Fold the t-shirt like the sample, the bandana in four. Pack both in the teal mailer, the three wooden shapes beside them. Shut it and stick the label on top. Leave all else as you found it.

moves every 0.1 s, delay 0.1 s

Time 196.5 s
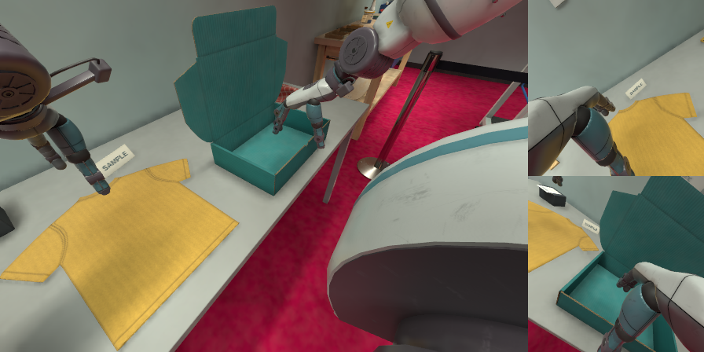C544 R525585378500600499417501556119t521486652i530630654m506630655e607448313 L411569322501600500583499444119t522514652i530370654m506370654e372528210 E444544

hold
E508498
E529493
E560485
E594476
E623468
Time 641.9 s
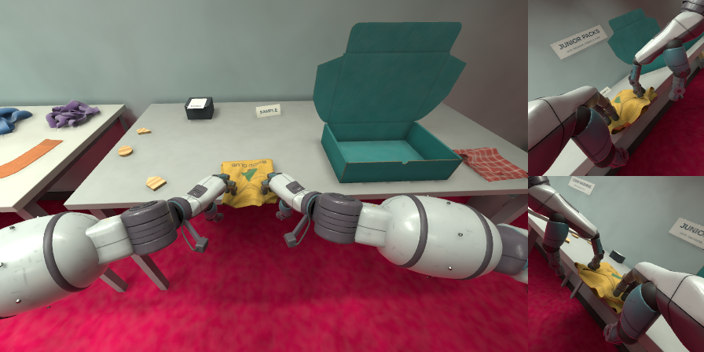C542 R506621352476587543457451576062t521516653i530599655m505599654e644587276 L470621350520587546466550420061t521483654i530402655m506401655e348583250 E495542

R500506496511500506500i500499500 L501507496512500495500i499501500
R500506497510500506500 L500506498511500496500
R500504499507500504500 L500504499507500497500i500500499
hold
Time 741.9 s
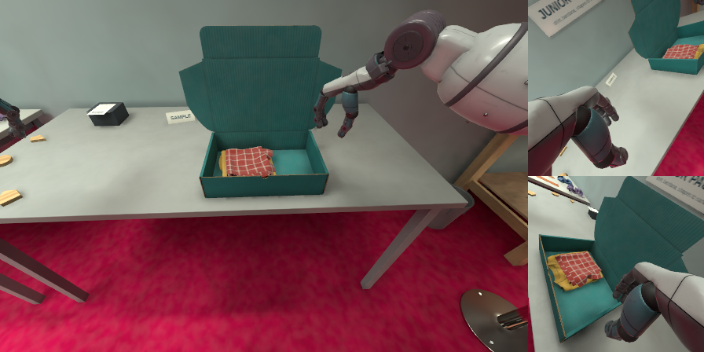C542 R550573383500600501435499576050t521523653i530593655m506593654e648545287 L345564351500600500466500406059t521482653i530402655m506402655e330538218 E495542

R546498491499486500500e517495476
R546498492499486500500
R545499493499486500500
R536500494499489500500
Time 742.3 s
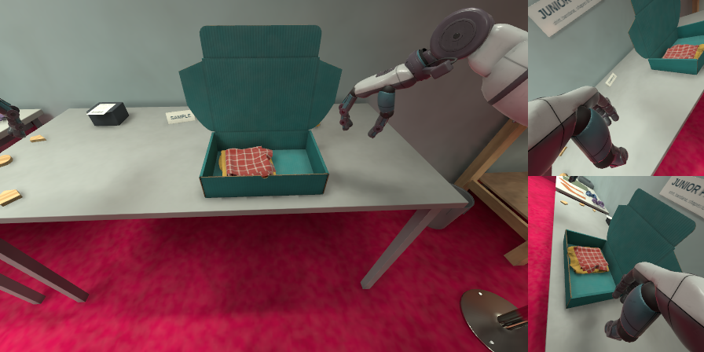C542 R571571379500600501419499559050t521523653i530593655m506593654e657544274 L345564350500600500466500406059t521482653i530402655m506402655e330538218 E495542

R526501496499493500500
R513501498499496500500
hold
hold
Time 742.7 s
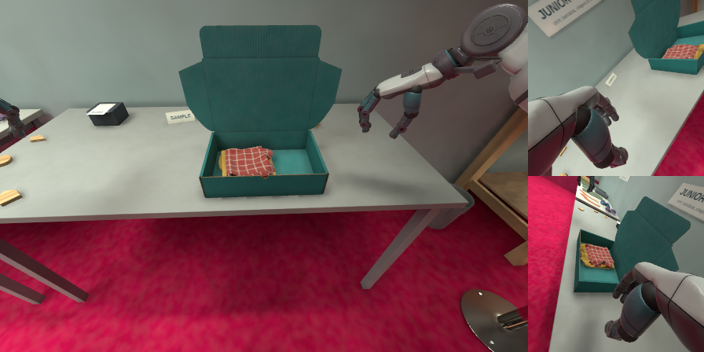C542 R580571377499600501414499550050t521523653i530593655m506593654e659545272 L345563350500600500466500406059t521482653i530402655m506402655e330538218 E495542

R500500501
hold
R501500500
R501500499 B501501500
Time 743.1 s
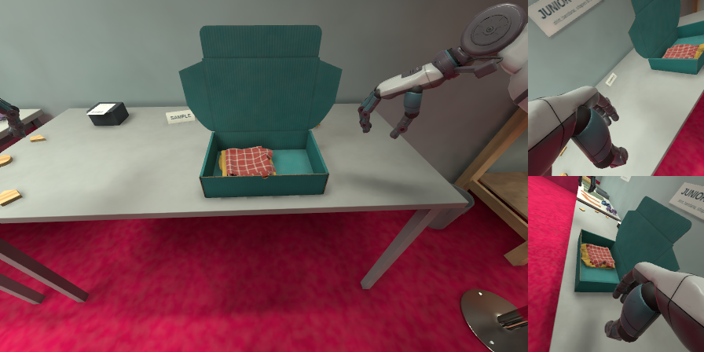C542 R580571377500600500414500551050t521523653i530593655m506593654e659545272 L345564350500600500466500406059t521482653i530402655m506402655e330538218 E495542

R502500499 B501502500
R502500499 B502503500
R503500498 B502503500
R504500498 B503504500
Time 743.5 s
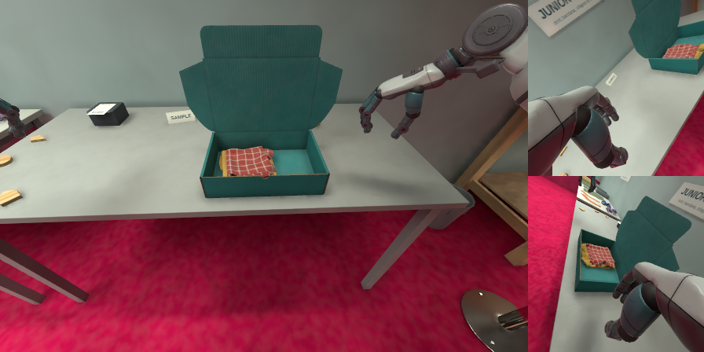C542 R581571377500600500414500551050t521523653i530593655m506593654e659544271 L345563350500600500466500406059t521482653i530402655m506402655e329538218 E495542

R505500498 B503505500
R506500497 B503506500
R506500496 B504506500
R507500496 B504507500
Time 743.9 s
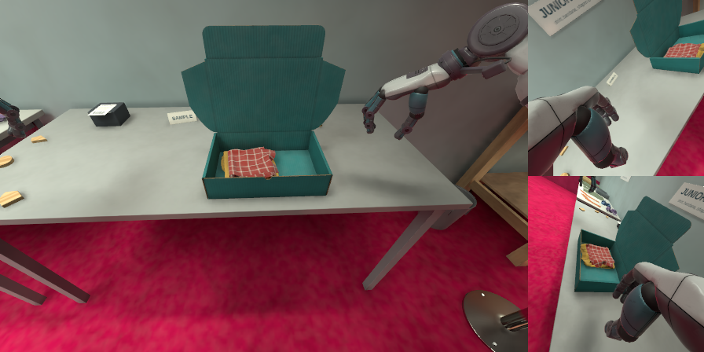C542 R584571375500600500414500551050t521523653i530593655m506593654e660544269 L345564350500600500466500406059t521482653i530402655m506402655e329538218 E495542

R508500496 B505507500
R509501496 B505508500
R509500495 B506509500
R509500495 B506510500
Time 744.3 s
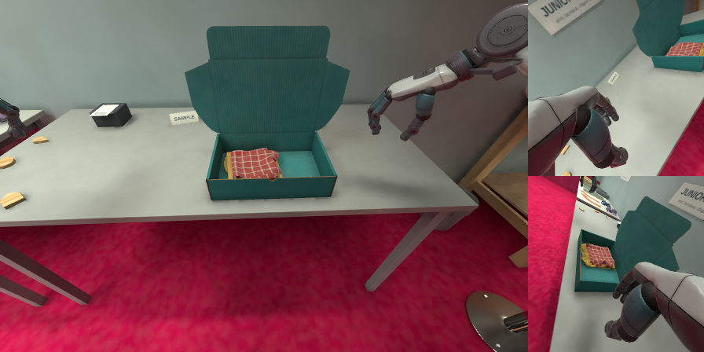C542 R587571374500600500414500551050t521523653i530593655m506593654e661544266 L345563350500600500466500406059t521482653i530402655m506402655e329538219 E495542

R510499495 B506510500
R511500494 B506510500
R512500494 B507511500
R513500494 B508512500
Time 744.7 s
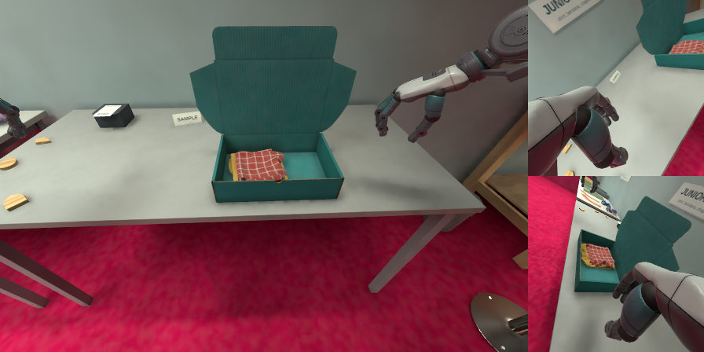C542 R591571371500600500414500551050t521523653i530593655m506593654e663543263 L345564350500600500466500406059t521482653i530402655m506402655e329538219 E495542

R513500494 B508512500
R512501493e505493489 B508513500
R513500493e505495488 B508513500
R515499492e504497490 B508514500
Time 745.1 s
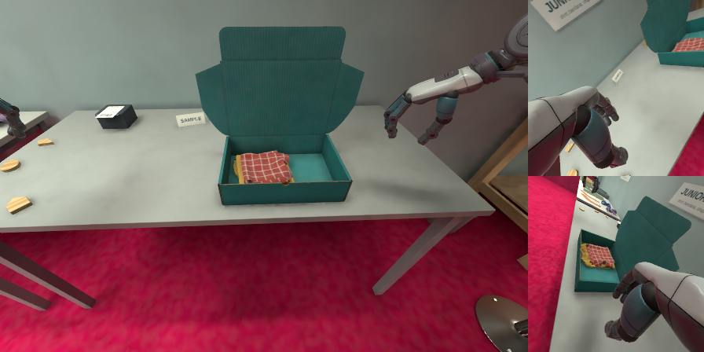C542 R597571369500600500414500551050t521523653i530593655m506593654e665542258 L345564350500600500466500406059t521482653i530402655m506402655e329538218 E495542

R514500492e504497490 B509514500
R514501493 B509514500
R515500493 B509514500
R516501492 B509515500
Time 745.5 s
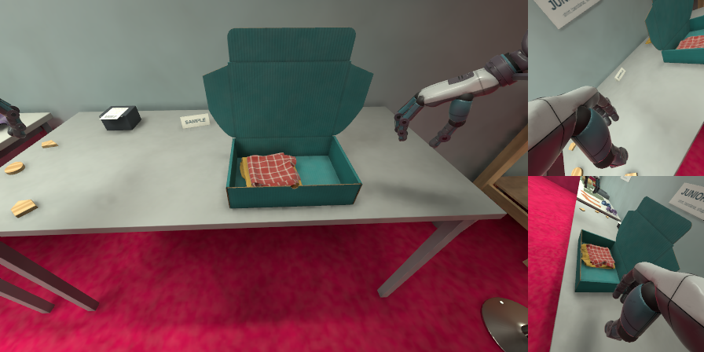C542 R603571366500600500414500551050t521523653i530593655m506593654e667541253 L345564350500600500466500406059t521482653i530402655m506402655e329538219 E495542

R516499491 B510515500
R515499492 B510515500
R515500493 B509515500
R516501492 B509515500
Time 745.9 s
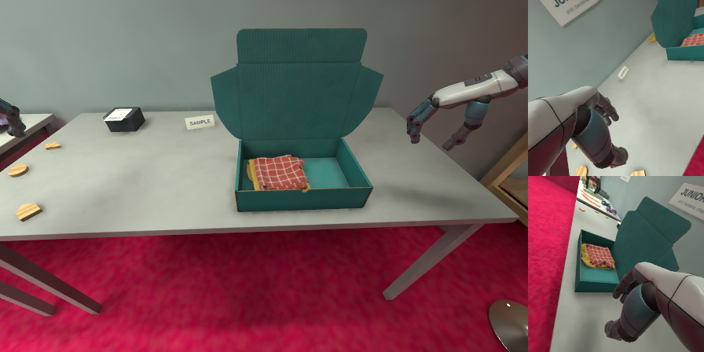C542 R609571362500600500414500551050t521523653i530593655m506593654e668540248 L345564350500600500466500406059t521482653i530402655m506402655e329538219 E495542

R517500491 B510516500
R516499491 B510516501
R516500492 B510516501
R515500492 B510515500
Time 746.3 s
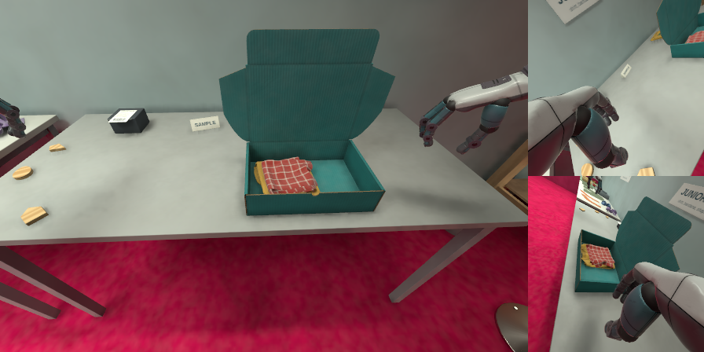C542 R616571359500600500414500551050t521523653i530593655m506593654e670538243 L345564350500600500466500406059t521482653i530402655m506402655e329538219 E495542

R517500492 B510515499
R517500492 B509515500
R516501492 B509515500
R515500492 B509515500
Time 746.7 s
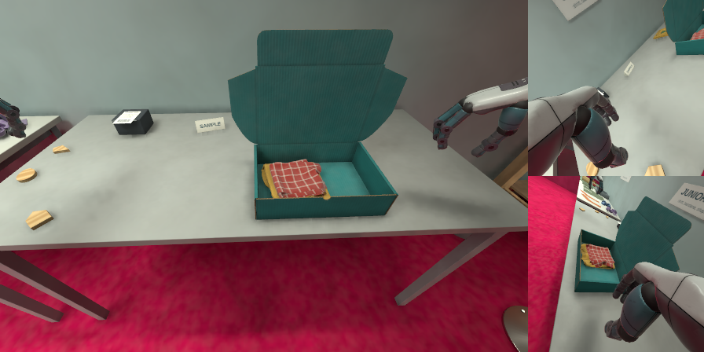C542 R622571356500600500414500551050t521523653i530593655m506593654e671537238 L345564350500600500466500406059t521482653i530402655m506402655e330538218 E495542

R515500492 B510515500
R515500492 B509515500
R515500492 B509514500
R515500492 B509514500
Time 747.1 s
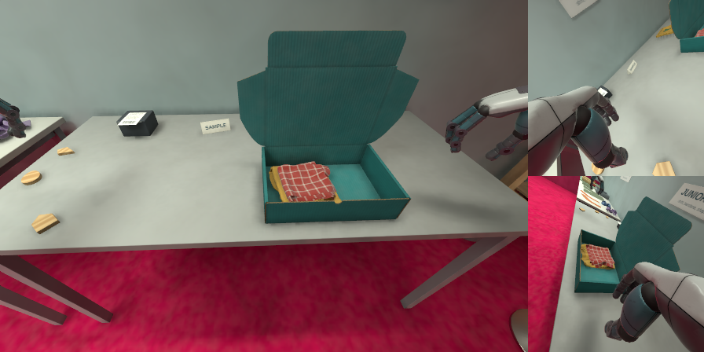C542 R629571352500600500414500551050t521523653i530593655m506593654e672536233 L345564350500600500466500406059t521482653i530402655m506402655e329538219 E495542

R514500493 B509513500
R513500494 B508513500
R513500494 B508513500
R513500493 B508513500
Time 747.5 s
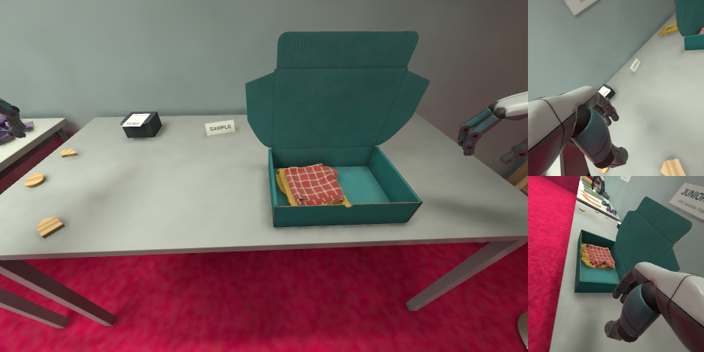C542 R635571349500600500414500551050t521523653i530593655m506593654e672535229 L345564350500600500466500406059t521482653i530402655m506402655e329538218 E495542

R512500493 B507512500
R511500494 B507511500
R511500494 B507510500
R511500495 B507510500
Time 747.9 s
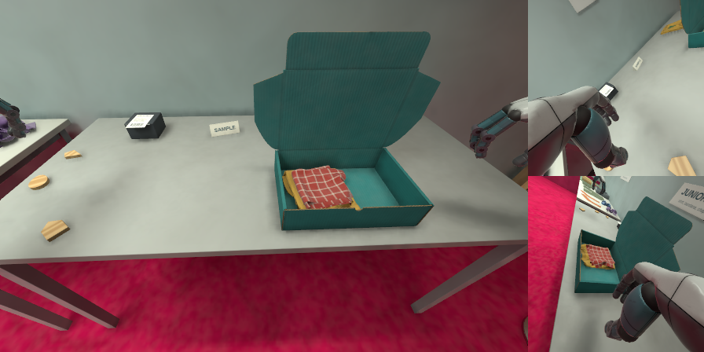C542 R639571347500600500414500551050t521523653i530593655m506593654e673534227 L345564350500600500466500406059t521482653i530402655m506402655e330538218 E495542

R511501495 B506510500
R509500495 B505509500
R508499495 B505508500
R508500496 B505508501
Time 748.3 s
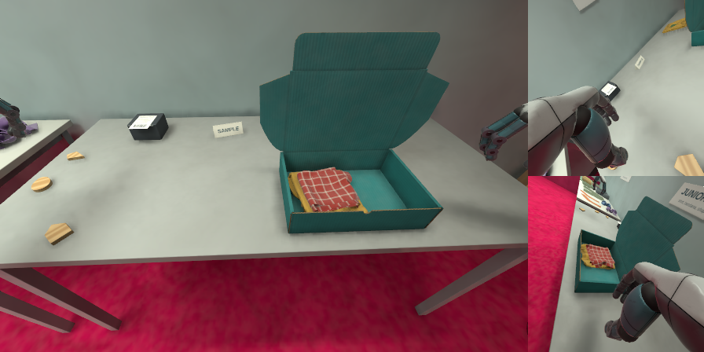C542 R644571344500600500414500551050t521523653i530593655m506593654e673533224 L345564350500600500466500406059t521482653i530402655m506402655e329538218 E495542

R508501497 B504507500
R506500497 B504506500
R506499496 B504505500
R506500497 B503505500
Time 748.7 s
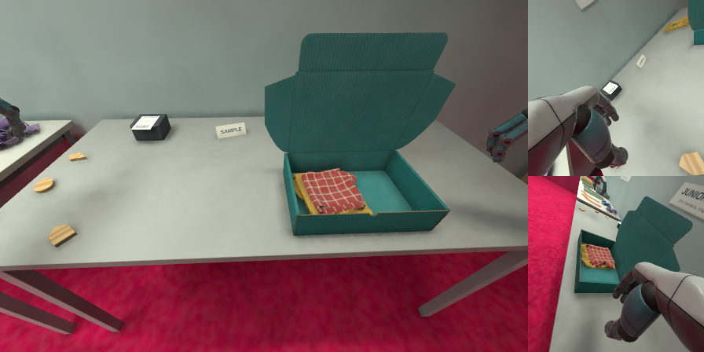C542 R646571343500600500414500551050t521523653i530593655m506593654e674533223 L345564350500600500466500406059t521482653i530402655m506402655e330538218 E495542

R504501498 B502504500
R503500498 B502504500
R503500499
R502500500 B501502500
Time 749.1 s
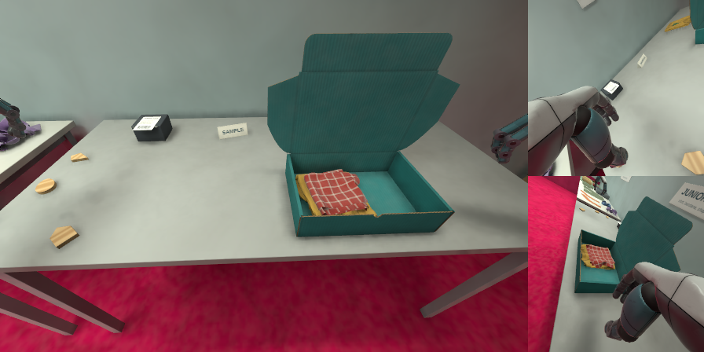C542 R648571342500600500414500551050t521523653i530593655m506593654e674532222 L345564350500600500466500406059t521482653i530402655m506402655e330538218 E495542

R501500500
R501500499
hold
hold
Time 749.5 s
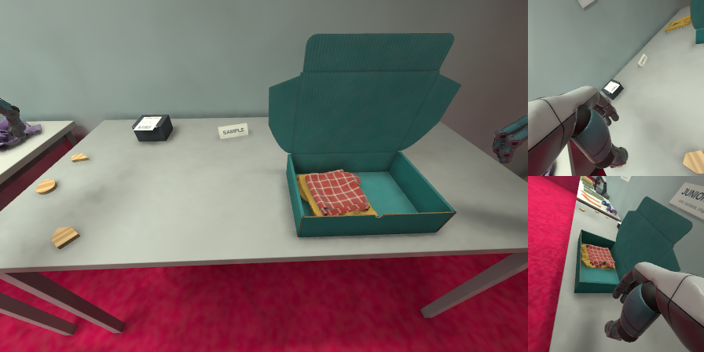C542 R649571342500600500414500551050t521523653i530593655m506593654e674532221 L345564350500600500466500406059t521482653i530402655m506402655e330538218 E495542

hold
L496501509500498500500
L491503520500495500500
L486506531500492500500
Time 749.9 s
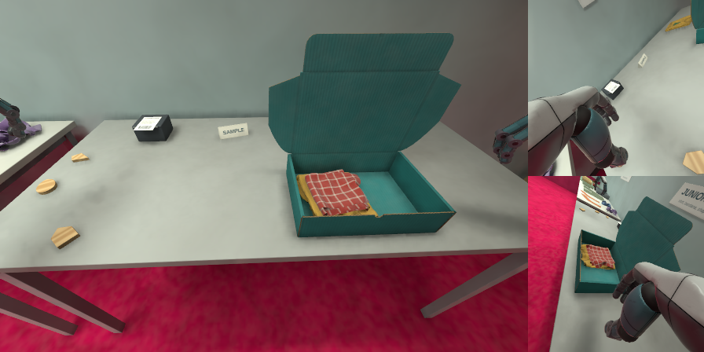C542 R649571342500600500414500551050t521523653i530593655m506593654e674532222 L344564352500600500467500406059t521482653i530402655m506402655e330538219 E495542

L484508538500490500500
L483511541500489500500
L483514541500488500500
L483517540501487501500e509505533
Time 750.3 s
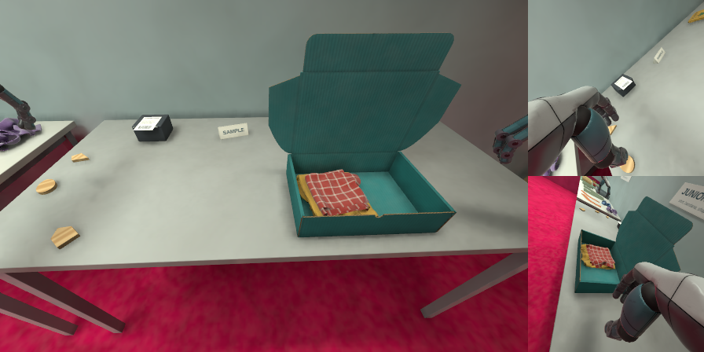C542 R649571342500600500414500551050t521523653i530593655m506593654e674532221 L337567368501600499481499402059t521482653i530402655m506402655e333542236 E495542

L484519539501487501500e509502529
L485521537501487501500e510504529
L485524536501487501500e511506528
L486527536501486501500
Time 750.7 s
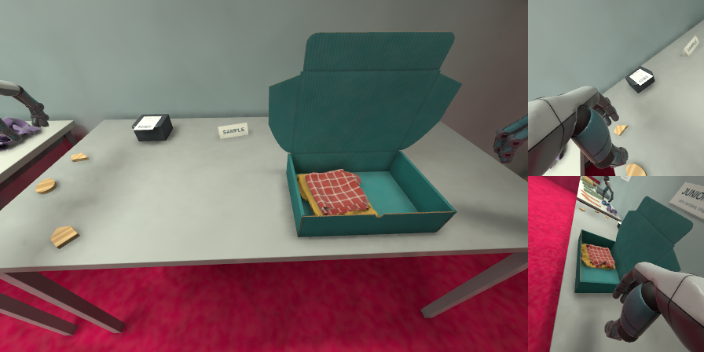C542 R649571342500600500414500551050t521523653i530593655m506593654e674532222 L331574382501600499497499400059t521482653i530402655m506402655e336542246 E495542

L487530534500486501500
L490532532501486501500
L491534530501487502500
L492537526501489502500
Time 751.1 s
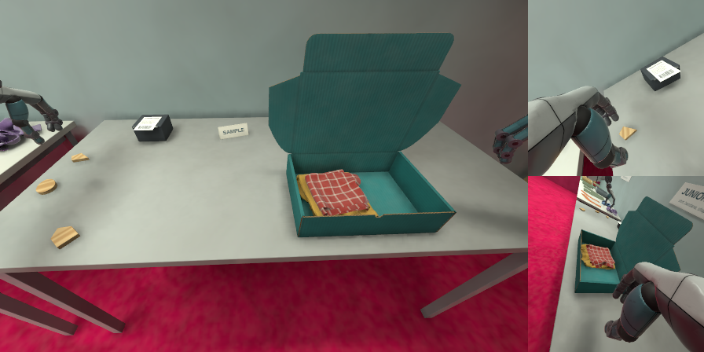C542 R649571342500600500414500551050t521523653i530593655m506593654e674532221 L326588397501600499519499402060t521482653i530402655m506402655e344547261 E495542

L494539521501491501500
L496534515501493501500
L498524510501496501500
L499512504
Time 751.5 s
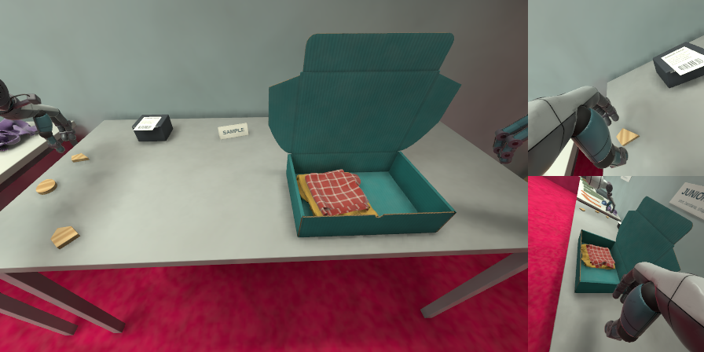C542 R649571342500600500414500551050t521523653i530593655m506593654e674532221 L324602405501600499531499405060t521482653i530402655m506402655e348552268 E495542

hold
hold
hold
L500500500500499500500
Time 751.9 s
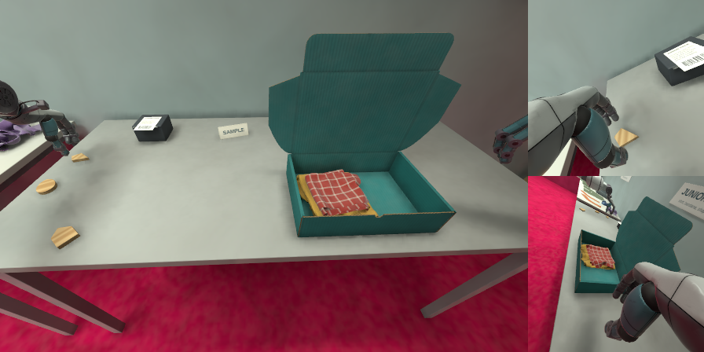C542 R649571342500600500414500551050t521523653i530593655m506593654e674532222 L323604406500600500531500405060t521482653i530402655m506402655e348553268 E495542

L499502501500500500500
L499504503
L498507505500502500500t500499500i500501500m500501500e504500504
L497509506501503501500e503500505
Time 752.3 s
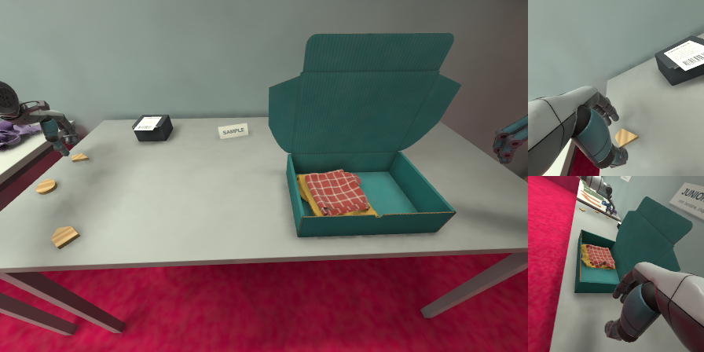C542 R649571342500600500414500551050t521523653i530593655m506593654e674532221 L323605406500600500531500405059t521482653i530402655m506402655e349553269 E495542

L496511505501503501500t500498500
L497512504502503500500t500499500m500501500
L498513503502503500500
L499514502
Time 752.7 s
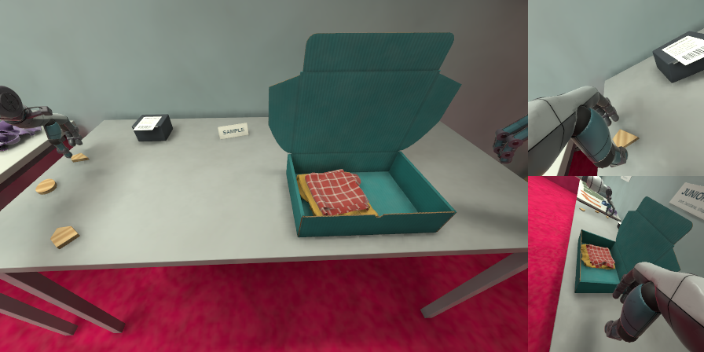C542 R649571342500600500414500551050t521523653i530593655m506593654e674532221 L322610408500600502526502404057t521481653i530403655m506403655e350555270 E495542

L500513501
L500509500
L500505500
hold
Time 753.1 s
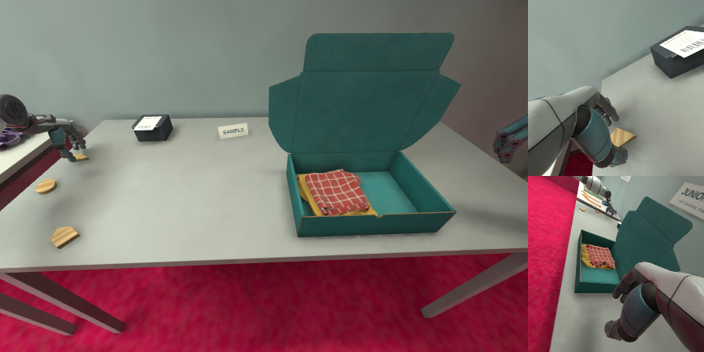C542 R649571342500600500414500551050t521523653i530593655m506593654e674532221 L322614409499600502525502403057t521481653i530403655m506403655e351556270 E495542

hold
hold
L500501500
L500503500
L500504500
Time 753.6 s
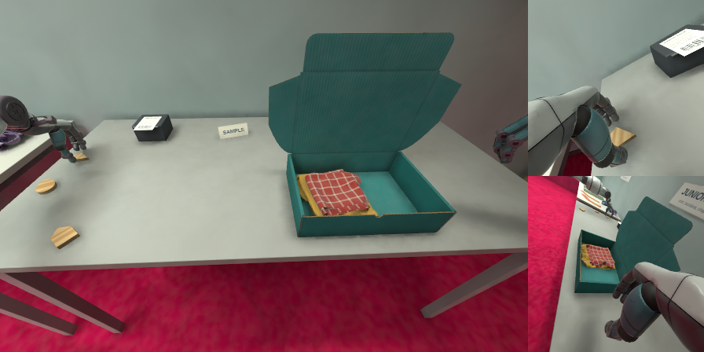C542 R649571342500600500414500551050t521523653i530593655m506593654e674532221 L321615409499600502525503403057t521481653i530403655m506403655e351557271 E495542

L500504500
L500504500
L500504500
L500504500
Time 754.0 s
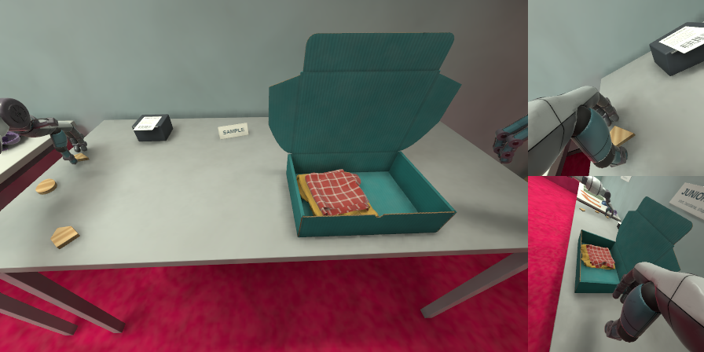C542 R649571342500600500414500551050t521523653i530593655m506593654e674532221 L322617409499600502525502403057t521481653i530403655m506403655e351558271 E495542

L500504500
L500504500
L500504500
L500500500
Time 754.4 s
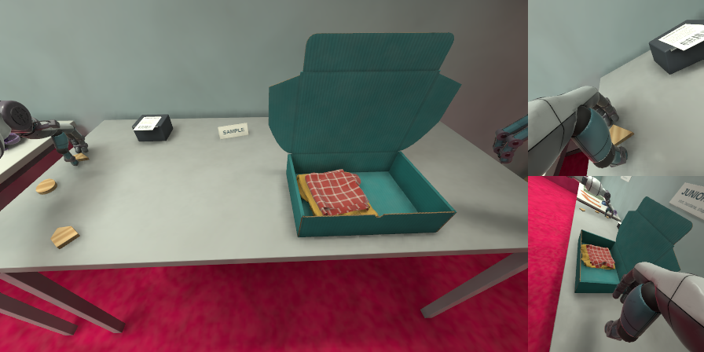C542 R649571342500600500414500551050t521523653i530593655m506593654e674532222 L322618409499600502525502403057t521481653i530403655m506403655e351558271 E495542

hold
hold
hold
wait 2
L500500500500501500500
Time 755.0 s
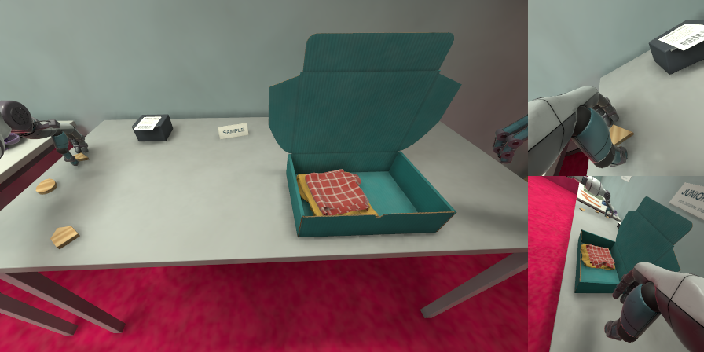C542 R649571342500600500414500551050t521523653i530593655m506593654e674532221 L322618409499600502525502403057t521480653i530403655m506403655e351558271 E495542

L500499500t500499500i500502500m500502500
Lt500495500i500505500m500506500
Lt500492500i500508500m500509500
Lt500489500i500510500m500511500
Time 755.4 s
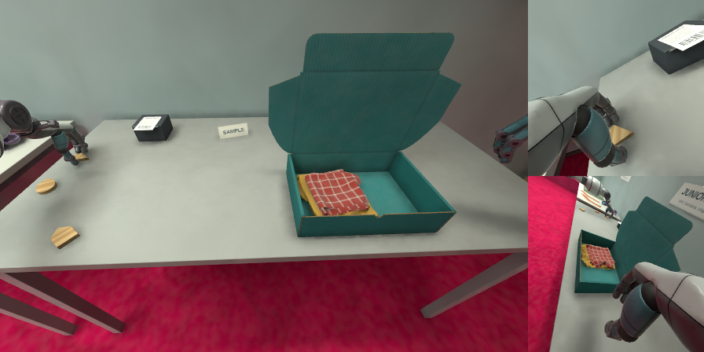C542 R649571342500600500414500551050t521523653i530593655m506593654e674532221 L322618409499600502525502403048t521477653i530408655m506409655e351558271 E495542

Lt500490500i500511500m500511500
Lt500490500i500511500m500506500
Lt500503500i500505500m500500499
Lt500500499i500501500m500503499
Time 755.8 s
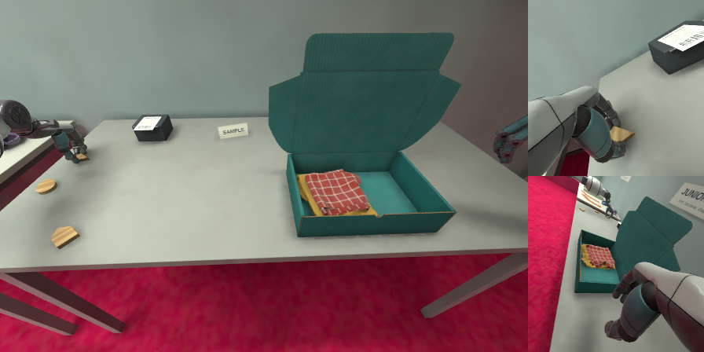C542 R649571342500600500414500551050t521523653i530593655m506593654e674532221 L322617409499600502525502403032t521470654i530418655m506416655e351558271 E495542

Lt500495499i500502499m500504499
Lt501489498i500504499m500505499
Lt501488498i500505499
Lm500505499
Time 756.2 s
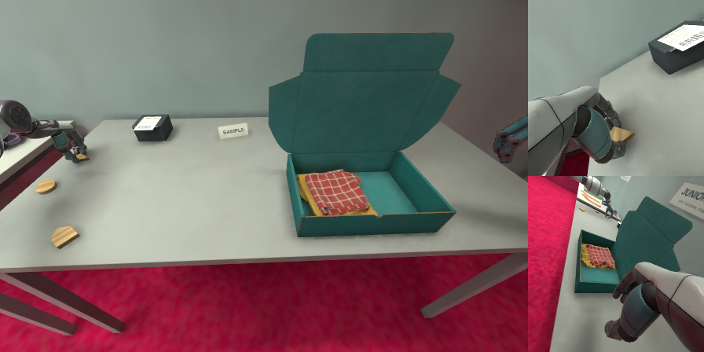C542 R649571342500600500414500551050t521523653i530593655m506593654e674532221 L322617409499600502525502403031t522469653i530420654m506416655e351558271 E495542

Lt500489498i499505499m500506499
hold
Lt500489498m501506498
Lt500488498
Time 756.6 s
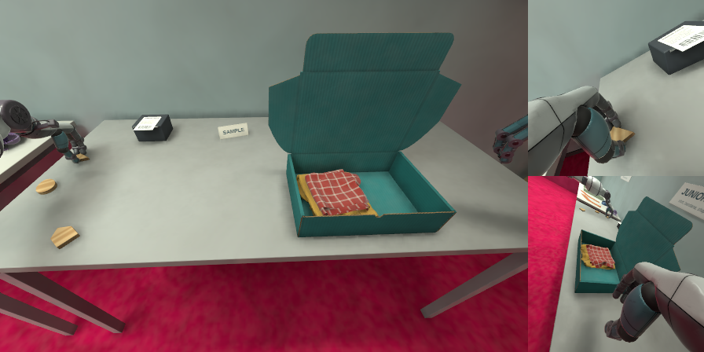C542 R649571342500600500414500551050t521523653i530593655m506593654e674532221 L322617409499600502525503403030t522469653i530420655m506417655e351558271 E495542

L500501500
Li500505498
Lt500488497
hold
L500499500
L500497500
L500493500
L500492500t500493498i500501500
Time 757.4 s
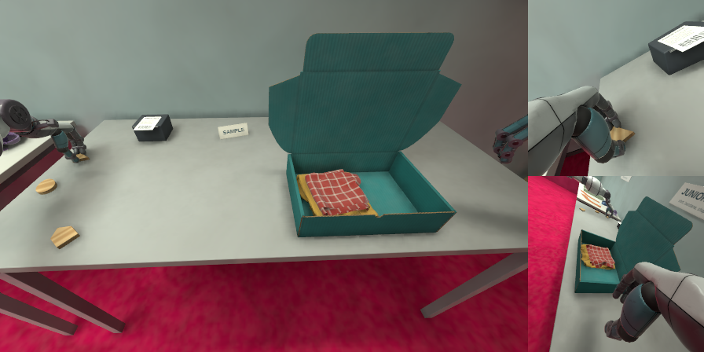C542 R649571342500600500414500551050t521523653i530593655m506593654e674532221 L322616409499600503525503403027t522467653i530423653m506417655e351558271 E495542

L500488501
L501484499500501500500
L506480494500503500500t500492499i500503500m500508498
L512477487499505500500
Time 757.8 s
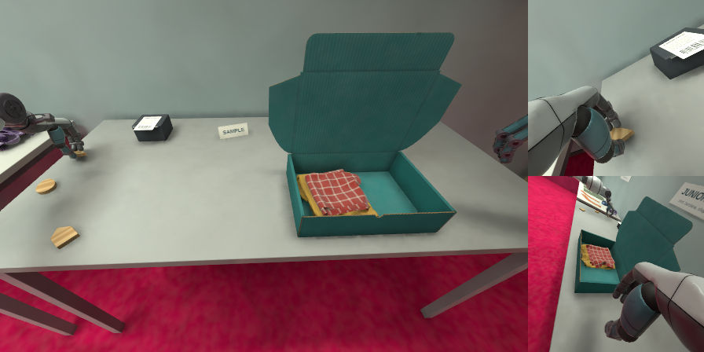C542 R649571342500600500414500551050t521523653i530593655m506593654e674532221 L322611408499600502524503403026t522466652i530422654m506417655e350555269 E495542

L520471481499508500500
L526466476498510500500t500490498i500505499m501509497
L534469472498513499500e483486472
L540476471498514499500m501510497e485490472
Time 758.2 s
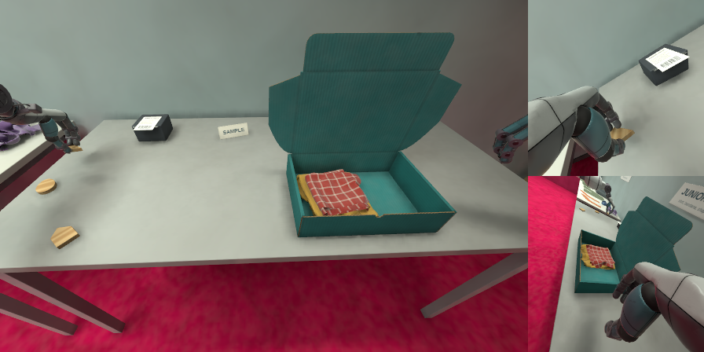C542 R649571342500600500414500551050t521523653i530593655m506593654e674532221 L331599400499600501512501401025t522466653i530423654m506417656e343551259 E495542

L544484471499514499500e487495475
L546489472499514499500e489497476
L547491472499513499500e490496478
L545491475499512499500
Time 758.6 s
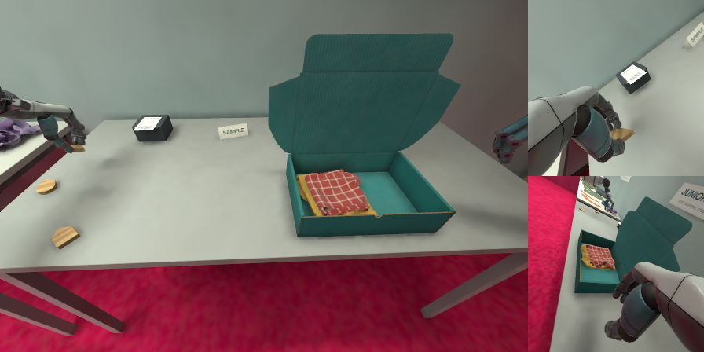C542 R649571342500600500414500551050t521523653i530593655m506593654e674532221 L349593388498600501492501400025t522466653i530424654m506417656e338549248 E495542

L529494484499508498500
L511498494
L501501499
hold
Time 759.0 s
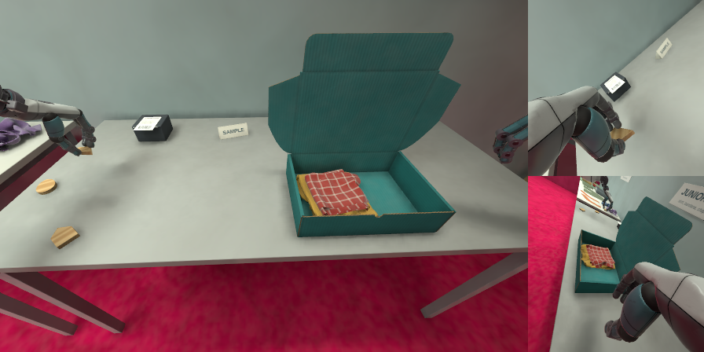C542 R649571342500600500414500551050t521523653i530593655m506593654e674532222 L359590383499600501483501401025t522466653i530424654m506417656e337549246 E495542

L503500499499501500500
L520496490500505500500
L538494481500509500500
L548493476500511500500
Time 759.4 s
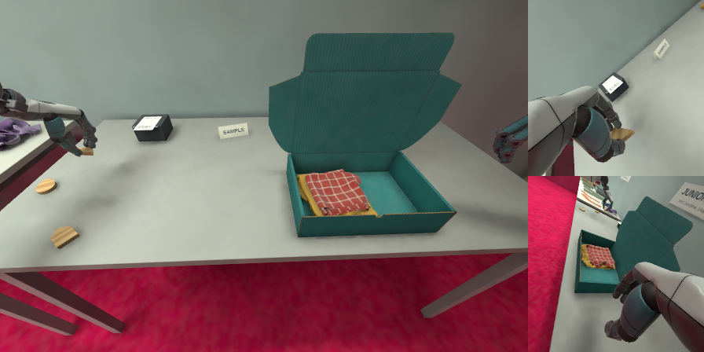C542 R649571342500600500414500551050t521523653i530593655m506593654e674532221 L364590380500600500479500402025t522466653i530424654m506417656e336549243 E495542

L551494476499512500500t499490498m500510496e497496492
L551495478499512499500
L551495479499511499500
L552496479500511499500
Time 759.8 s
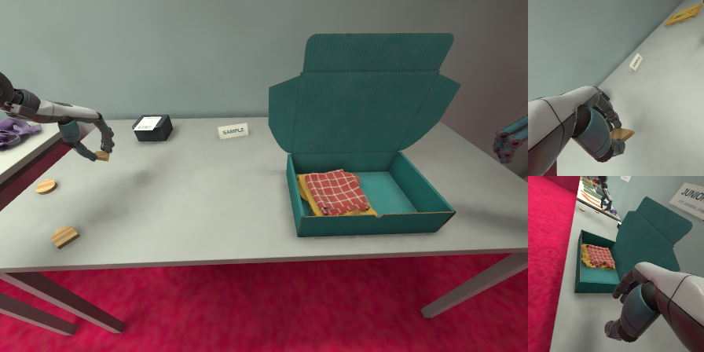C542 R649571342500600500414500551050t521523653i530593655m506593654e674532222 L384587371499600500463500407025t521466653i530424654m505417656e335548242 E495542

L552496480500511499500
L553496481499512499500e503500509
L553496482499512500500e504499512
L553497484499511500500e506501516
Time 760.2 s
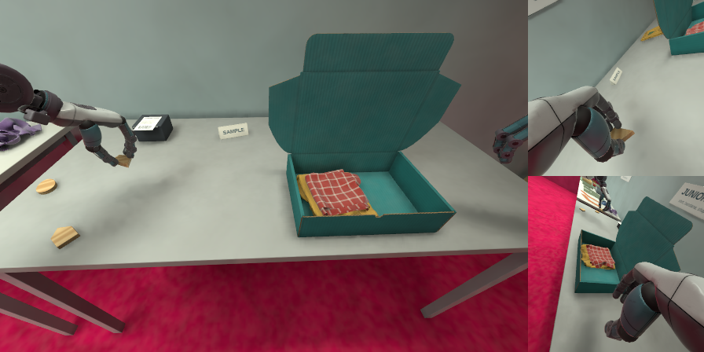C542 R649571342500600500414500551050t521523653i530593655m506593654e674532222 L406585363500600500449500414025t521466653i530424654m505417656e336548244 E495542

L554498485499511499500e507504518
L555498487500512499500i499503499m501511495e510504523
L554498488500512500500
L554498490500512500500t501489498i499505499m501508497
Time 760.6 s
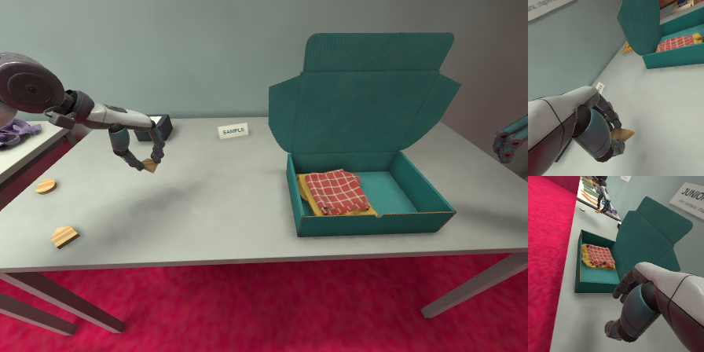C542 R649571342500600500414500551050t521523653i530593655m506593654e674532221 L428584357499600500436500424025t521466653i530424654m505418656e340550253 E495542

L555499492499512499500
L555500495500511499500e519505534
L555500496500511500500e521504535
L555500497501510500500e523502536
